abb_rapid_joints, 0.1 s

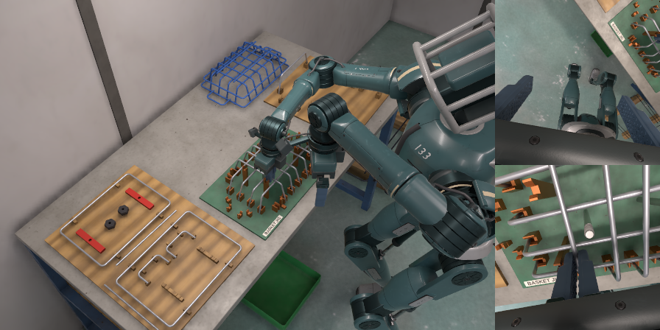R joints 77 30 -82 93 -101 89 -82, 486 -106 93, 2 3 -100, -59 -81 -4, 5. L joints 152 35 -120 96 -41 97 -129, 381 170 429, 0 0 -100, 0 -100 0, 110. Torso joints 380. Base. Camera 495 849 1290, 4 -64 -77, -100 -3 -3
T_ROB_R: MoveAbsJ [77.2,30.2,-82.3,92.8,-101.3,89.5,-82.3], vmax, fine, tool0;
T_ROB_R: g_MoveTo 4.9;
T_ROB_L: MoveAbsJ [152.1,34.6,-119.8,95.9,-41.5,97.1,-129.2], vmax, fine, tool0;
T_ROB_L: g_MoveTo 110.0;
Set_torso [379.6];
Set_base [0.0,0.0,0.0];

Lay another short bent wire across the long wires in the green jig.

T_ROB_R: MoveAbsJ [76.9,30.1,-82.5,92.7,-101.6,89.2,-82.4], vmax, fine, tool0;
T_ROB_R: g_MoveTo 0.0;
Set_base [-0.1,0.0,0.0];
